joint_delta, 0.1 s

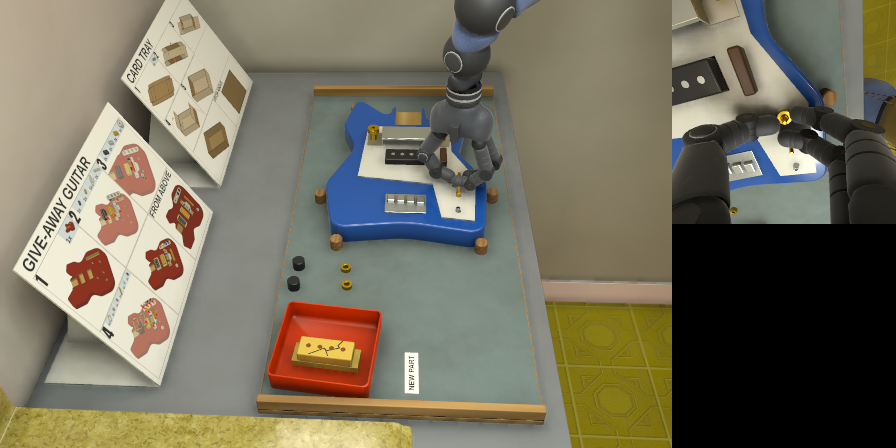R joints 122 46 -123 116 -73 16 -22, 686 -289 60, -1 0 -100, -100 4 1, 3, tips 0 -16 159, 15 15 161, -15 3 156. Torso joints 548. Base. Camera 490 762 911, 29 -68 -67, -93 -35 -5

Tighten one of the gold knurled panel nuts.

R502501497504503498397506t500496500i500505500m500504500 B500500500
